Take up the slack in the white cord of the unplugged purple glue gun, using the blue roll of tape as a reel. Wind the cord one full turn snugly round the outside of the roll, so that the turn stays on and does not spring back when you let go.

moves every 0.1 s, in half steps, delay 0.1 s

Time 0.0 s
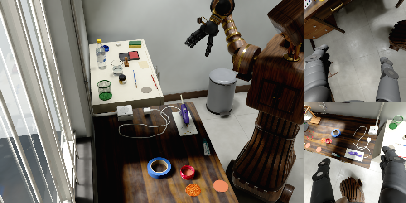C537 R556696616448577464451507587126t500425645i523574647m500574647r477574647e602684714 L699738481464592481524528593126t500576645i523426647m500426647r477426647e791725517

hold
R500496500 L500496500e500496500
R500486500e500486500 L500486500e500486500
R500472500e500474500 L500472500e500474500
R502460501e502462501 L500460500e501458503
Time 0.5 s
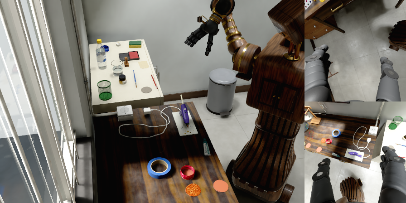C537 R556693615448577464451507587126t500425645i523574647m500574647r477574647e602683714 L699736481464592481524528593126t500576645i523426647m500426647r477426647e791724517

R502450501e507452499 L500450500e508434512
R500446500e512446498 L500446500e513406527
R499450502e507450499 L499448502e511416522
R499452502e503454499 L497450501e506432513
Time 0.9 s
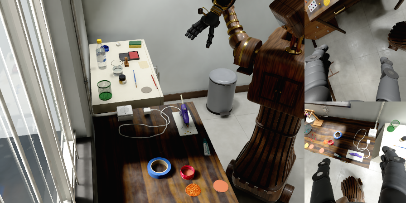C537 R556681616448577464451507587126t500425645i523574647m500574647r477574647e604669714 L699724481464591481524528593126t500576645i523426647m500426647r477426647e793705521

R500456500e500458500 L498454499e498466495
R500456500e500456500 L499454497e498466495
R501456498e500456500 L498454499e500456500
R500452500e503454499 L500452500e504436510
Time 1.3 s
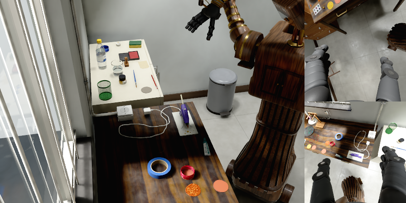C537 R556673615448577464451507587126t500425645i523574647m500574647r477574647e604662714 L699715481464591481524528593126t500576645i523426647m500426647r477426647e793698521

R499454502e502456501 L499454502e502448505
R499456502e500458500 L500454500e498466495
R500460500e493462501 L498460499e491498479
R501468498e483470504 L499468497e484518465
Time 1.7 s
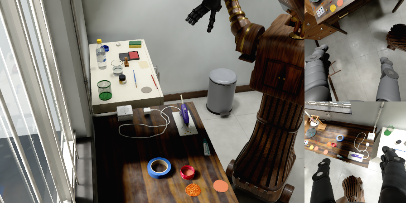C537 R556662616448577464451508587126t500425645i523574647m500574647r477574647e603650714 L699704481464591481523528593126t500576645i523426647m500426647r477426647e792687520

R501482498e488482504 L498482499e487512478
hold
hold
hold
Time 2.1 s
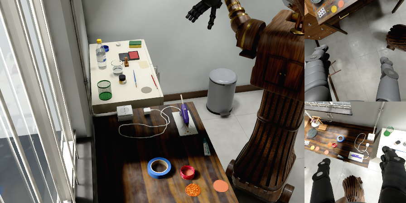C537 R556660615448577464451508587126t500425645i523574647m500574647r477574647e602648714 L698702481464592482524528593126t500576645i523426647m500426647r477426647e791689517

hold
hold
R470482494498490506500t500506500i500494500m500494500r500494500
R438466488493480512500t500512500i500488500m500488500r500488500
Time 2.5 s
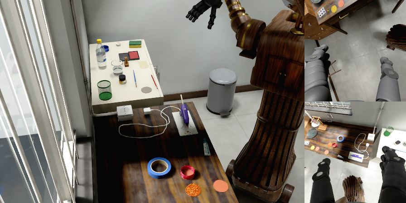C537 R554658615447576462448507585126t500426645i523573647m500573647r477573647e599649714 L699702481464591481524528593126t500576645i523426647m500426647r477426647e791689517

R408462483491474516500
R390464480490472520500t500510499i500490499m500490499r500490499
R383474475490474520500t500507499i500489499m500489499r500489499
R380486471491478518500t500506500i500489500m500489500r500489500
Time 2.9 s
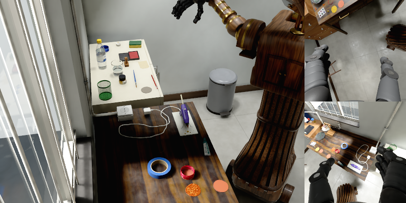C537 R531650610448566446431505572102t500438645i523558647m500558647r477558647e574664709 L698702481464592481524528593126t500576645i523426647m500426647r477426647e791689517

R379502469491484516500t500506500i500488500m500488500r500488500
R380516467493486512500t500507500i500487500m500487500r500487500
R384532462494488510500t500508500i500488500m500488500r500488500
R392546459497490507500t500509500i500488500m500488500r500488500e444562445
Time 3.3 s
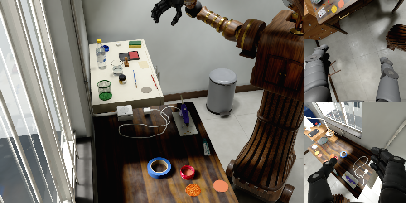C537 R508653604450559437423503564084t500444645i523545646m500545646r477545646e558677700 L698702481464591481524528593126t500576645i523426647m500426647r477426647e791689517

R409552457500492506500t500509499i500495500m500495500r500495500e486508481
R426552460502494505500t500510500i500495500m500495500r500495500e512462507
R439554458503496503500t500510500
R444558452504496500500t500511500 Le495514491
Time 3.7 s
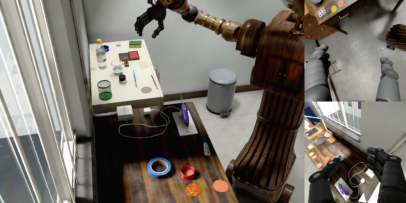C537 R488666594452558434419500559065t500455645i523537647m500537647r477537647e553678694 L699702481464591481524528593126t500576645i523426647m500426647r477426647e790690517

R446564446504494500500i500494499m500494499r500494499
R453570445504492500500t500504500i500499500m500499500r500499500
R461574446505492498500t500509499i500495500m500495500r500495500
R466576445508494497500t500502500i500502501m500502501r500502501 L499498502e505482509
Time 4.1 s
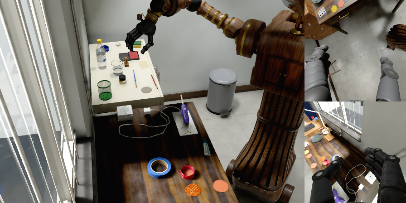C537 R477682582457561434416499554054t500462645i523534646m500534646r477534646e555660687 L699702481464592481524528593126t500576645i523426647m500426647r477426647e790691516

R472582439508492497500t500501500 Le505482509
R480588432510490497500
R487594426512490496500
R495598421512488496500
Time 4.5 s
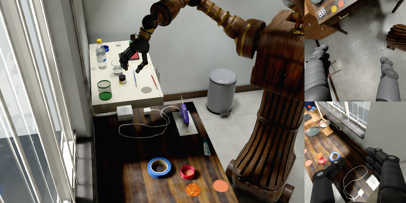C537 R472701568463568436412498548054t500464645i523535647m500535647r477535647e552648667 L699702481464592481524528593126t500576645i523426647m500426647r477426647e791689517

R505600418512486496500
R513600419513486494500
R524598419513486494500
R533598418515484495500
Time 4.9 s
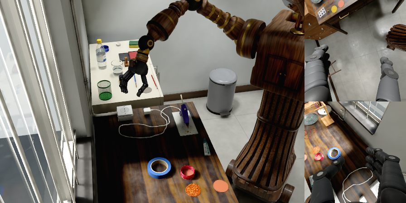C537 R475723552472575440408497539054t500464645i523535647m500535647r477535647e549646640 L698702481464592481524528593126t500576645i523426647m500426647r477426647e791689517

R538596421515482495500
R540584432512482496500
R527548464
R510514491
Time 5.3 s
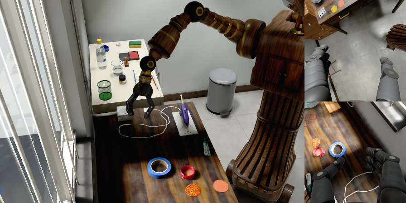C537 R482740538481581445404496528054t500464645i523535647m500535647r477535647e549651621 L698702481464592482524528593126t500576645i523426647m500426647r477426647e791689517

hold
hold
hold
R501498498501500498500
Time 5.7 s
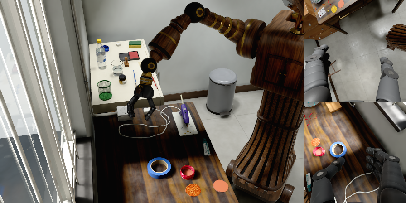C537 R482740538481581444404496528054t500464645i523535647m500535647r477535647e549651621 L699702482464592481524528593126t500576645i523426647m500426647r477426647e791689517

R500498500
hold
hold
hold
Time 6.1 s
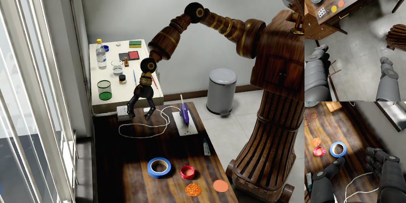C537 R482740538481581444404497528054t500464645i523535647m500535647r477535647e549651620 L699702481464592481524528593126t500576645i523426647m500426647r477426647e791689517

hold
hold
hold
R504502500500496500500
R506504500
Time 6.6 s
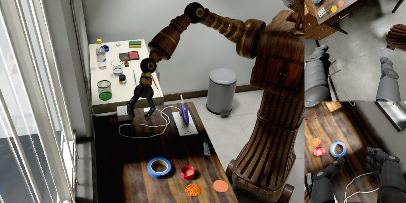C537 R482740538481581445404497528054t500464645i523535647m500535647r477535647e549651620 L699702481464592481524528593126t500576645i523426647m500426647r477426647e791689517

hold
R500500500
hold
hold
R504502500500498500500t500504500i500495500m500495500r500495500
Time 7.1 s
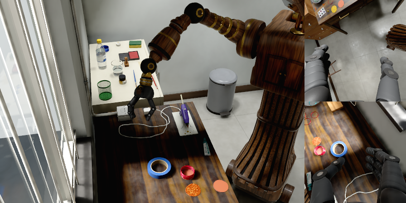C537 R483741538482581444404497526054t500464645i523535647m500535647r477535647e549651620 L699702481464592481524528593126t500576645i523426647m500426647r477426647e791689517

Rt500505500
Rt500505500i500495500m500495500r500495500
Rt500505500i500494500m500494500r500494500
Rt500505500i500494500m500494500r500494500
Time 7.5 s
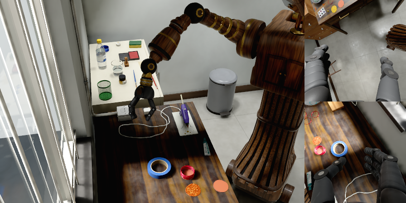C537 R483741538483581444403497525044t500468645i523530647m500530647r477530647e549651620 L699702481464592481524528593126t500576645i523426647m500426647r477426647e791689517

Rt500505500i500494500m500494500r500494500
Rt500505500i500494500m500494500r500494500
Rt500505500i500494500m500494500r500494500
Rt500505500i500494500m500494500r500494500
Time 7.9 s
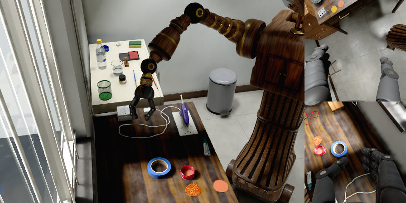C537 R483741538483581444403497525032t500473645i523523647m500523647r477523647e549651620 L699702481464592481524528593126t500576645i523426647m500426647r477426647e791689517

Rt500505500i500494500m500494500r500494500
Rt500505500i500494500m500494500r500494500
R500500500t500505500i500494500m500494500r500494500
Rt500505500i500494500m500494500r500494500
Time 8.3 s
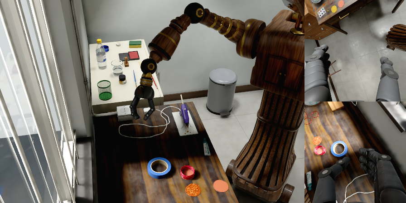C537 R483741538483581444403497525020t500478645i523516647m500516647r477516647e549651620 L699702481464592481524528593126t500576645i523426647m500426647r477426647e791689517

Rt500505500i500494500m500494500r500494500
Rt500505500i500494500m500494500r500494500
Rt500505500i500494500m500494500r500494500
Rt500505500i500494499m500494499r500494499
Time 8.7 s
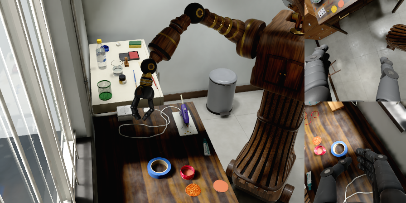C537 R483741538483581444403497525008t500484645i523510647m500510647r477510647e549651620 L699702481464592481524528593126t500576645i523426647m500426647r477426647e791689517

Rt500505500i500494499m500494499r500494499
Rt500505500
Rt500505500
Rt500505500i500499500m500499500r500499500
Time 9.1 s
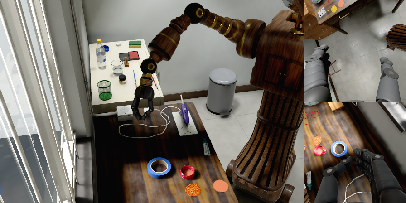C537 R483741538483581444403497525000t500489645i523504646m500505647r477504646e549651620 L699702481464592481524528593126t500576645i523426647m500426647r477426647e791689517

Rt500506500
R500498504t500504498i500498499m500498499r500498499
R497496512t500505497i500497499m500496498r500497499
R495494517t500503498i500498500m500496499r500498500
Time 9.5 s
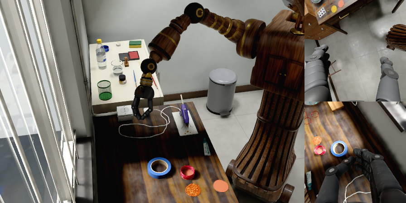C537 R483741539483581444403497525000t500491645i523503646m500506647r477503646e548651621 L699702481464592482524528593126t500576645i523426647m500426647r477426647e791689517

R494492526501500498500
R496492533t500503499
R496490537500498496500
R496490543
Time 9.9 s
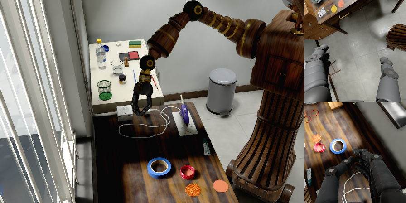C537 R482739545484581444403499525000t500491645i523502646m500506647r477502646e547650628 L699702481464592482524528593126t500576645i523426647m500426647r477426647e791689517

R495490550500500496500
R498492553500498494500
R499494556500498494500
R502496559500498494500
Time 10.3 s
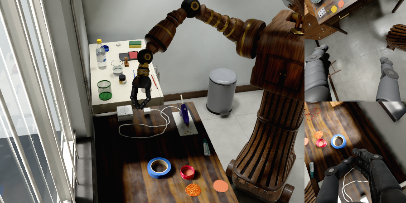C537 R481738557488582444403502524000t500491645i523502646m500506647r477502646e546651641 L699702481464592482524528593126t500576645i523426647m500426647r477426647e791689517

R504498560500496496500
R509502559499496493500
R513506559499496493500
R516510556499494493500
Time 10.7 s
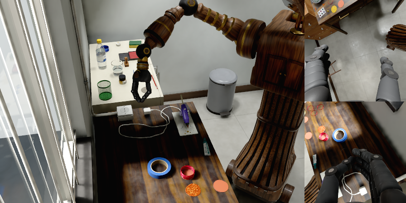C537 R483738570493581442403507521000t500491645i523502646m500506647r477502646e544656657 L699702481464592482524528593126t500576645i523426647m500426647r477426647e791689517

R519512551499494493500
R521516545500494496500
R523520539500492496500
R528522533498492495500
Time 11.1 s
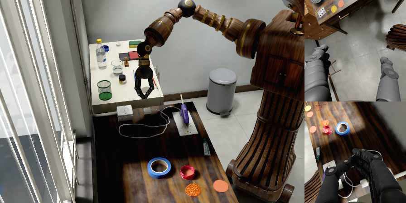C537 R488742580500581441402511516000t500491645i523502646m500506647r477502646e545666672 L699702481464592482524528593126t500576645i523426647m500426647r477426647e791689517

R528522526497492497500t500503499m500497499
R529524518496490499500
R528524511498490499500
R529524503497492501500
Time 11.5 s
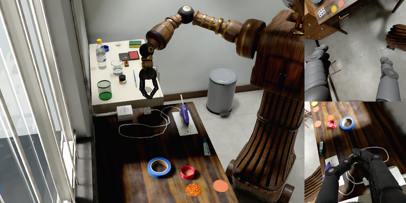C537 R494747584505579439401513509000t500491645i523502646m500506647r477502646e545681683 L698702481464592482524528593126t500576645i523426647m500426647r477426647e790690517

R528522494497492503500e505584526 Le503494503
R529518488495492502500e505578515
R528516483496492505500e504576506
R522514477496492505500e504572501 Le511462522
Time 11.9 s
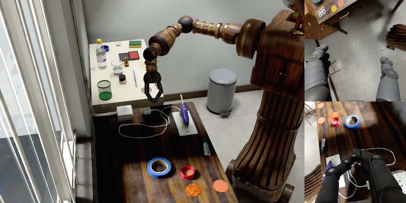C537 R500751581506577437401510502000t500491645i523502646m500506647r477502646e546699687 L699702482464592481524528593126t500576645i523426647m500426647r477426647e791688518

R521512470495494507500 Le514456525
R520506467495496507500 Le509468521
R520500467495496507500
R517498464494496509500
